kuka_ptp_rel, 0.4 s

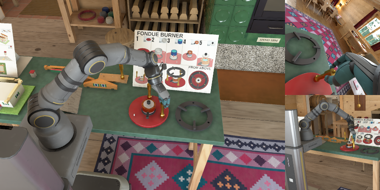R joints 64 43 23 90 123 -69 -53, 296 -395 110, 0 0 -100, -78 -62 0, 12, tips 12 22 104, 13 56 105, 5 37 53. Torso joints 572. Base. Camera -402 -422 936, 66 12 -74, 14 -99 -3

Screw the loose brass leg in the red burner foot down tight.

PTP_REL {A1 7.71, A2 -8.85, A3 0.17, A4 14.28, A5 -14.91, A6 26.70, A7 -17.49}
GRIP(10.8)
SET_thumb({thumb_x 0.7, thumb_y -0.7, thumb_z 0.1})
SET_index({index_x 0.2, index_y -5.1, index_z 0.0})
SET_middle({middle_x 0.0, middle_y -1.0, middle_z 8.1})
